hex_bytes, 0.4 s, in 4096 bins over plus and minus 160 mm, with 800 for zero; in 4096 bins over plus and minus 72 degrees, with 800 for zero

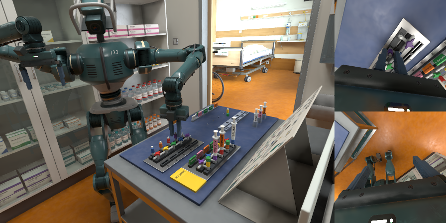R -483 153 754, 0 100 0, -97 0 -23, 110. L 7 395 737, 0 100 0, 92 0 -38, 19. Base. Camera 465, -3 37 93, 100 7 0

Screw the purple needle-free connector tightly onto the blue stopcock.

8008008008008008000008008008007FD8002FBD33800800800
